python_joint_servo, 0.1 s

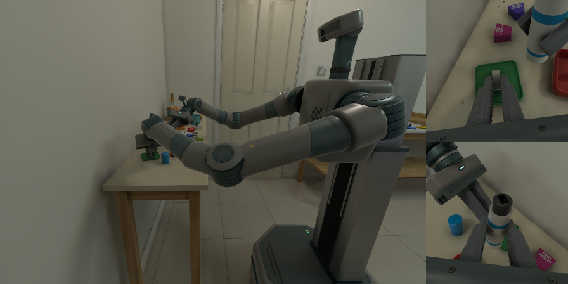R joints 56 40 -42 98 -109 56 -6, 774 -153 106, 59 63 -51, 73 -68 0, 31. L joints 70 8 -61 61 -102 58 -25, 821 -109 25, 31 -66 -68, -91 -42 0, 14. Torso joints 551. Base. Camera 522 755 377, 0 -95 -32, -100 0 2
right.servo_j([0.969, 0.699, -0.737, 1.713, -1.903, 0.975, -0.103])
right.gripper.move(0.031)
left.servo_j([1.223, 0.147, -1.058, 1.059, -1.788, 1.008, -0.435])
left.gripper.move(0.014)
torso.move(0.551)
base.move(0.000, 0.000, 0.000)

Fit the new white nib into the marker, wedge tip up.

right.servo_j([0.969, 0.699, -0.737, 1.714, -1.904, 0.974, -0.103])
right.gripper.move(0.000)
left.servo_j([1.270, 0.152, -1.058, 1.078, -1.776, 1.052, -0.434])
left.gripper.move(0.000)
